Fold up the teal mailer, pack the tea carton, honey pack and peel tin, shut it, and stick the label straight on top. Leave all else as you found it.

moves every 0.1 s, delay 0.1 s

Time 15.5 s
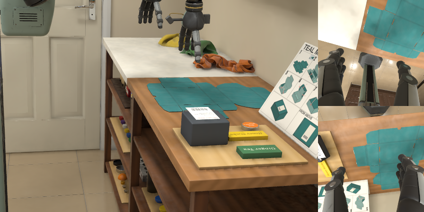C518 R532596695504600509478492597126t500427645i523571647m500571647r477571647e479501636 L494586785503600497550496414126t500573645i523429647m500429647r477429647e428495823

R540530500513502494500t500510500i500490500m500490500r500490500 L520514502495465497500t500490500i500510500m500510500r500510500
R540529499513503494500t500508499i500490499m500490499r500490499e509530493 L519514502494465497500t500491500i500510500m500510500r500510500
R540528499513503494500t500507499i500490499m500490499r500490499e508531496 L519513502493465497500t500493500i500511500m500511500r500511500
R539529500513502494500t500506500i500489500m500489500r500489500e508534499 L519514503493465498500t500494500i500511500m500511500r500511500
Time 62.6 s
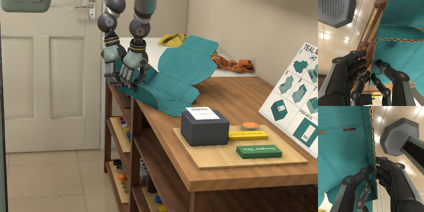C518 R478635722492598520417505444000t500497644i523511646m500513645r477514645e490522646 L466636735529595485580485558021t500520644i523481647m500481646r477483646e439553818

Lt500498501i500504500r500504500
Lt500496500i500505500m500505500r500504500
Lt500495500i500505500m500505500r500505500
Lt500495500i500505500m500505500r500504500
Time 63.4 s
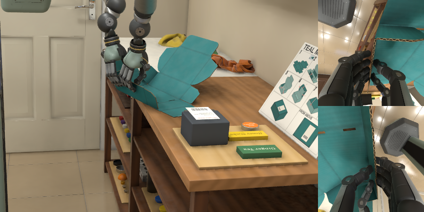C518 R478635722492598520417505444000t500497644i523511646m500513645r477514645e490522646 L466636735529595485580485558005t500514645i523491647m500491647r477492647e439553818

Lt500490496i500503498m500503498r500502498
Lt500481491i500507496m500507496r500507496
Lt500474486i500511494m500511494r500512494
Lt500477487
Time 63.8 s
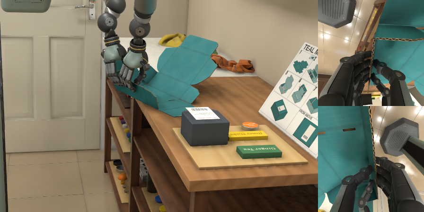C518 R478635722492598520417505444000t500497644i523510646m500513645r477514646e490522646 L467636735529595485580485558000t500511644i523495645m500495645r477494646e439553818

Rt500514493i500490496m500491496r500492498 Lt500478488r500513494
Rt500505498i500497499m500497499r500497499 Lm500511495
Rt500499500i500501500m500501500r500500499
Rr500500499
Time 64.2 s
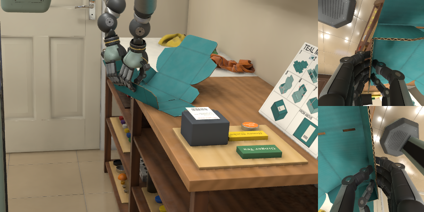C518 R478635722492598520418505444000t500497644i523511646m500513645r477515646e490521646 L466636734529595485580485558000t500510643i523495645m500495645r477494645e439553818

Rt500499500r500500499
Rt500499500i500500499m500500499
R499500500t500497500i500503500m500502500r500502501
Rt500490500i500508500m500508501r500507501
Rt500481500i500511500m500513501r500513501
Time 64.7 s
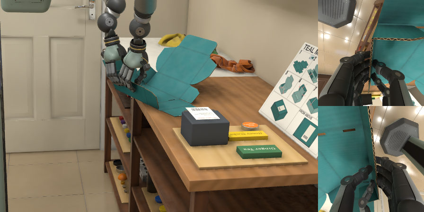C518 R478635722492598520417505444004t500494644i523514646m500516645r477518646e490522646 L466636734529595485580485558000t500510643i523495645m500495645r477494645e439553818

Rt500484500i500508500m500511501r500509500
Ri500504500m500506501r500504500
Rt500495500i500500501m500501500r500499500
Ri500498500m500498500r500498500
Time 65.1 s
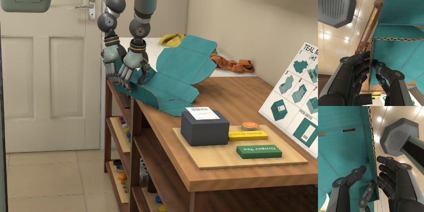C518 R478635722492598520417505444031t500478644i523522647m500527646r477526646e490522646 L466636734529595485580485558000t500510643i523495645m500495645r477494645e439553818

Rr500497500
Ri500499500m500497500r500497500
Rm500497500r500497500
R499497499m500497500r500497500
R500484496m500497500r500497500
R501470494
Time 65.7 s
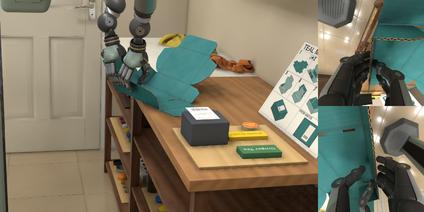C518 R478634722492598520417505444028t500477644i523521647m500523646r477523646e490521646 L466636734529595485580485558000t500510643i523495645m500495645r477494645e439553818

R501464493
R505466491t500497500i500503500m500502500r500502500
R518477482502500502500t500494500i500506500m500506500r500506500e495484473
R533490473505499505500t500490500i500509500m500509500r500510500e493493462
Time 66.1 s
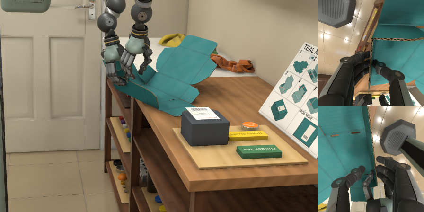C518 R480620718492598521417506444028t500476645i523522647m500522646r477522646e489512640 L466636734529595485580485558000t500510643i523495645m500495645r477494645e439553818

R540496469506499506500t500489500i500511500m500511500r500511500
R541498468506499506500t500488500i500512500m500512500r500512500
R540497469506499505500t500491500
R540497471506500505500
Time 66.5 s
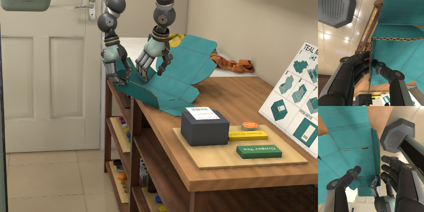C518 R497618704484594529418504443052t500465645i523535647m500535646r477534646e484511624 L466636734528595485580485558000t500510643i523495645m500495645r477494645e439553818

R541501479506500505500 Lt500480489i500510495
R544507488505499505500
R543514503505499505500
R541520516506500505500
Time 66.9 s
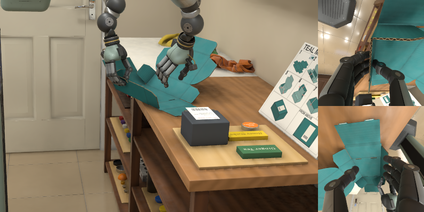C518 R516620695476590538418503443059t500461645i523538647m500538646r477538646e483514621 L466636734529595485580485558000t500510643i523495645m500495645r477494645e439553818

R539522521505500505500
R536521519505500504500
R522512512503500502500e504519539
R507503504
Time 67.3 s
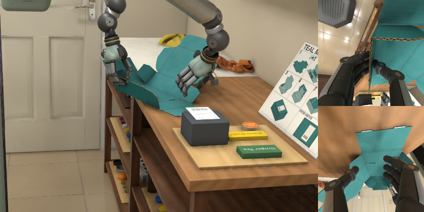C518 R533630703469584545418501442059t500461645i523538647m500538646r477538646e489526642 L467636735529595485580485558000t500510643i523495645m500495645r477494645e439553818

hold
hold
hold
hold
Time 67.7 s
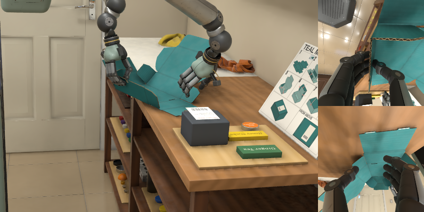C518 R533629703470584545418501442059t500461645i523538647m500538646r477538646e489526645 L466636734529595485580485558000t500510643i523495645m500495645r477494645e439553818

R499500502 L499500501r500514493
R498500502 L499499502
hold
hold
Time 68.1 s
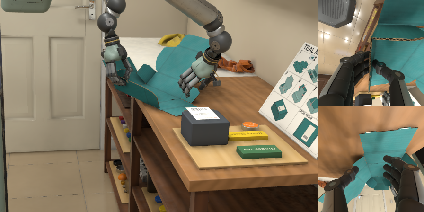C518 R533630704470584545418501443059t500461645i523538647m500538646r477538646e489527646 L466636735529595485580485558000t500510643i523495645m500495645r477494645e439553818

hold
R505507508502500501500
R512516516504500503500
R512520520504500504500
R499522526504499504500
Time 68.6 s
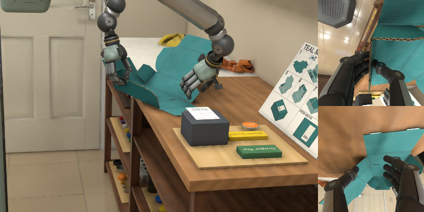C518 R536634707468582548418501443059t500461645i523538647m500538646r477538646e489533653 L466636735529595485580485558000t500510643i523495645m500495645r477494645e439553818

R484523529505499504500
R481511514504500502500
R486495495
R484491486
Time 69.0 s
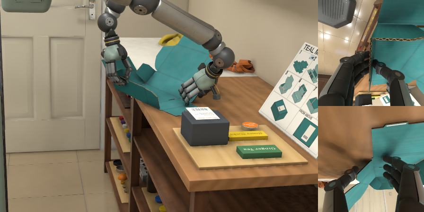C518 R534641717463577552419500442060t500461645i523536646m500538646r477538646e485546665 L466636735528595485580485558000t500510643i523495645m500495645r477495645e439553818

R481491484
R474493486
R470494489
R471490496
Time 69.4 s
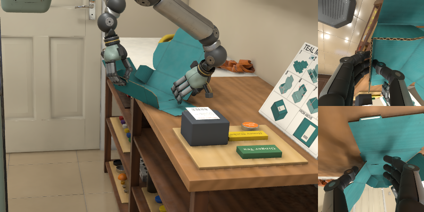C518 R526639711463577553418501442060t500460645i523538647m500538646r477538646e488537647 L466636735528595485580485557000t500510643i523495645m500495645r477495645e439553818

R474487505
R477488514
R479491519
R481496523t500501501
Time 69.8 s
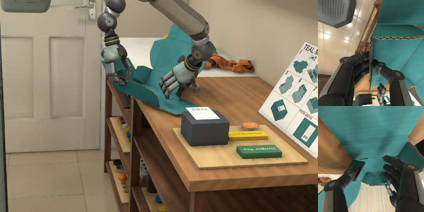C518 R515634713464577553418501442061t500460645i523538647m500538646r477538646e487532637 L466636735529595485580485558000t500510643i523495645m500495645r477495645e439553818

R484501525 L499500500
R488507526
R493511525t500502500
R502510525
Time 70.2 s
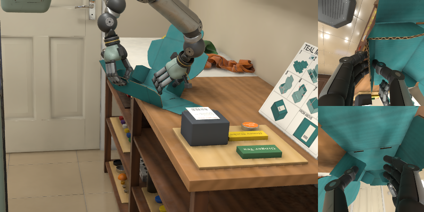C518 R509635724463577552419500442060t500460645i523538647m500538646r477538646e488534640 L466636735529595485580485558000t500510643i523494645m500495645r477496645e439553818

R509507525
R508502516 Lt500480490i500512494
R502499503t500499500
R498491480
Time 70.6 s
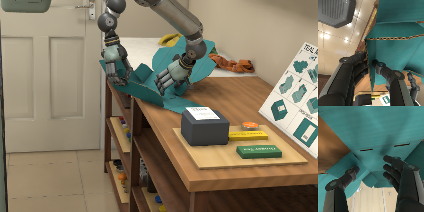C518 R512638733463577552419500442058t500462645i523538647m500538646r477538646e488538652 L467636735528595485580485558000t500510643i523494645m500495645r477496645e439553818

R496483458t500498500
R502487448
R510497446
R516505449
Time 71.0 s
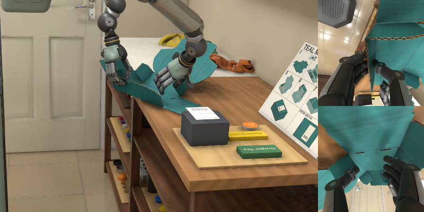C518 R511634719464577553418501442059t500461645i523538647m500538646r477538646e487533638 L466636735529595485580485558000t500510644i523494645m500495645r477495645e439553818

R520510452
R520512452
R517510452
R497506459
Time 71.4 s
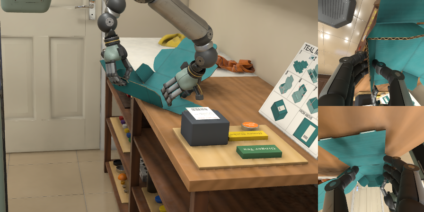C518 R519638696463577553419501442060t500461645i523538647m500538646r477538646e486533631 L467636735528595485580485558000t500510644i523494645m500495645r477495645e439553818

R476502469
R477499484
R489498495
hold
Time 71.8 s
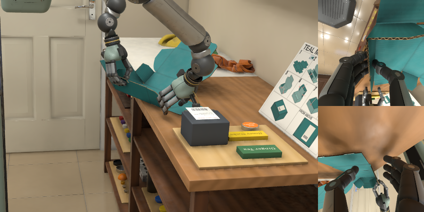C518 R514640682463577553418501442060t500460645i523538647m500538646r477538646e482532620 L466636734529595485580485558000t500510644i523494645m500495645r477495645e439553818

hold
hold
hold
hold
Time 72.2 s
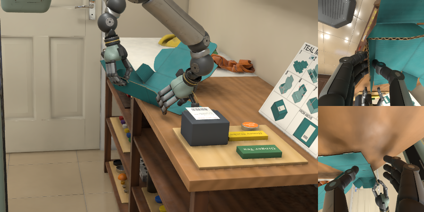C518 R514640683463577552419501442060t500460645i523538647m500538646r477538646e482532621 L467636735528595485580485558000t500510644i523494645m500495645r477495645e439553818

R498498499 L498498500
L498498500
hold
hold
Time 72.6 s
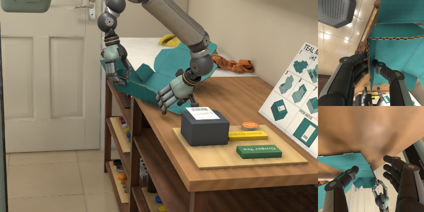C518 R513639682463577553419501442060t500460645i523538647m500538646r477538646e482532620 L466636735529595485580485558000t500510644i523494645m500495645r477495645e439553818

R483499504e498496494
R469499507
R472498514500500500500
R483498520
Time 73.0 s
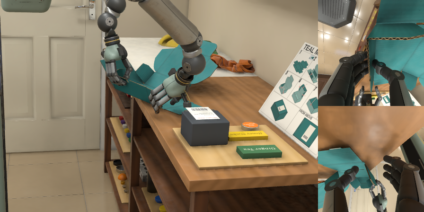C518 R506639685463577552419500442060t500460645i523538647m500538646r477538646e481530616 L466636735529595485580485558000t500510644i523494645m500495645r477495645e439553818

R499497518 L499500501499503500500
R512496512 L500500501499506500500
R517496511 L500499501500510500500
R516497514 L499499501500514500500
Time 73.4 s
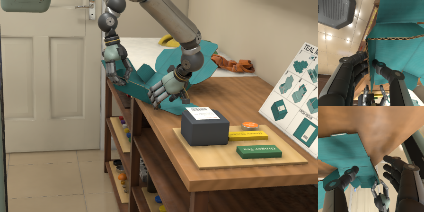C518 R507638691463577552419500442060t500460645i523538647m500538646r477538646e482531619 L466636735527595483584486553000t500510644i523494645m500495645r477495645e438553819

R513498518 L498499501500514500500
R511499522 L499499500500512499500t500481490i500515493m500512494
R506499525 L499499500
R501499528r500498500 L499499500499500500500i500517492r500509495
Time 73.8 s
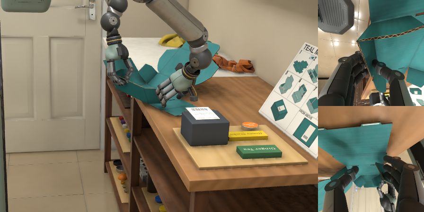C518 R514638699463576552419500442060t500460645i523538647m500538646r477540646e485532628 L466636735524595479592485537000t500510644i523491646m500495645r477498644e437551822

R494499528500499500500r500497500 L498499499499494500500
R488499527500496500500 L498499499499490500500
R482499526500492499500 L498499499500487499500
R476499523500490499500 L499499499500487499500
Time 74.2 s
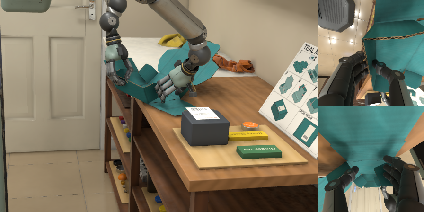C518 R510638713459577550423500436060t500460645i523538647m500538646r477537646e487534639 L466636735527595482586485549000t500510644i523494645m500495645r477496645e437553820

R472499517500489500500r500499501 L499499499500491500500i500514494r500512494
R469499511500489500500 L499499500500494500500
R470500504500490500500
R474500499500493500500r500502500 L499500500
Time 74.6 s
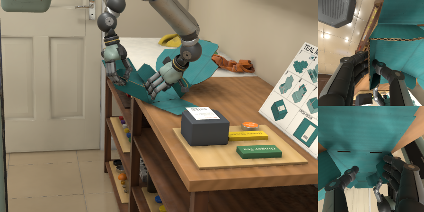C518 R500638719453577544433501426060t500460645i523538647m500538646r477535647e488533643 L466636735529594484580485558000t500510644i523495645m500495645r477495645e438553818

R484499498r500503500 Li500511494r500515492
R495499498
R507500501500502500500r500504500 Li500508495r500517491
R515496503500503500500
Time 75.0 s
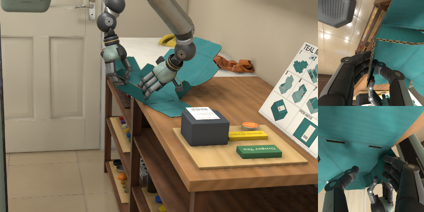C518 R495638718451577541436500423060t500460645i523538647m500538646r477535647e488532642 L466636734529594484581485557000t500510644i523497645m500495645r477493646e438554818

R513478503r500504500
R508462501500501500500
R512460496500502501500
R521467490500502503500r500500499 L498499500500499501500t500481491i500511495r500515493
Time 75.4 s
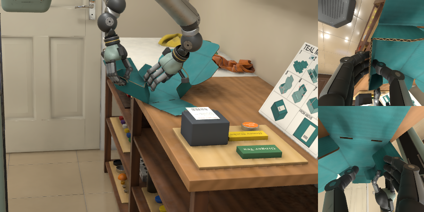C518 R501627719452576543434500425060t500460645i523538647m500538646r477539647e489527641 L467636735529594484580485557000t500510644i523496645m500495645r477494645e438554818

R532484484501503504500r500499500 L501500504496500506500
R539502481501504506500 L504500508493501510500
R539516480501504507500r500499500 L506499510491501511500
R533523484501504506500 L505499510491501512500
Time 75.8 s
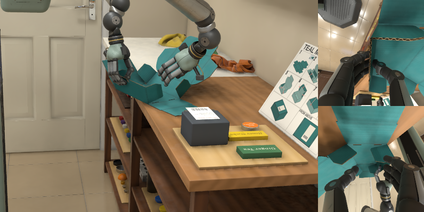C518 R515623711449572547430496429060t500460645i523538647m500538646r477539647e489525645 L467636736519596478582497557000t500510644i523496645m500495645r477494645e436553822

R520534489501504506500 L505499509491501512500
R507539496501504505500e484557532 L504499508491501511500
R499527499501502503500e487540518 L502500505494500507500e499496504
Re494517506
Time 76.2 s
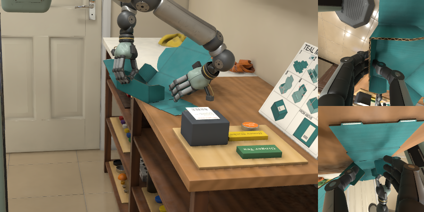C518 R523638707445566551427491432060t500460645i523538647m500538646r477538647e486544660 L470636740503594466581518556000t500510644i523496645m500495645r477494645e433551826

R497500499
hold
hold
Ri500501500
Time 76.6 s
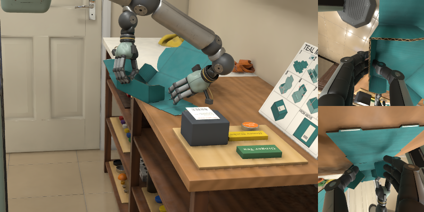C518 R523639707445566551427491433060t500460645i523538647m500538646r477538647e485547661 L470636740502594465581519555000t500510644i523496645m500495645r477494645e433550827

Rt500490501i500510501m500510501r500510501
Rt500468498i500532499m500527500r500532499
Rt500449488i500547492m500546492r500548492
Rt500447480i500545487m500552483r500545487
Rt500462481i500532485m500538483r500532485
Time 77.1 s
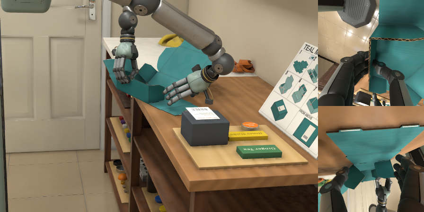C518 R523639707445566551427491433126t500427642i523574645m500572645r477575645e485547661 L470636740502594465581519555000t500510644i523496645m500495645r477494645e433550827

Rt500479486i500521487m500522487r500521487
Ri500512491
Rr500506495
Rt500497497
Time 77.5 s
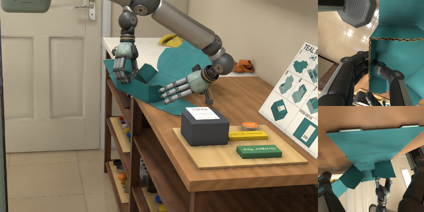C518 R523639707445566551427491433126t500399626i523601629m500602629r477602629e485547661 L470636740502594465581519555000t500510644i523496645m500495645r477494645e433550827

R497500502
R494504512500497500500t500499499
R491508521500495500500
R489510526500495499500
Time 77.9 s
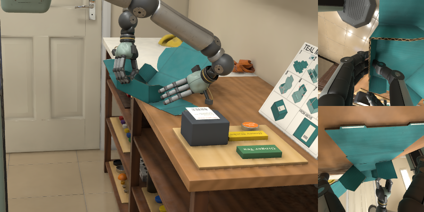C518 R522640710443566549429491430126t500398625i523601630m500602629r477602628e484549664 L470636740502594466581519556000t500510644i523496645m500495645r477494645e433550827

R488509524500495499500 Lt500481490i500512493r500514493
R486504519e494504510
R484499515
R486495512
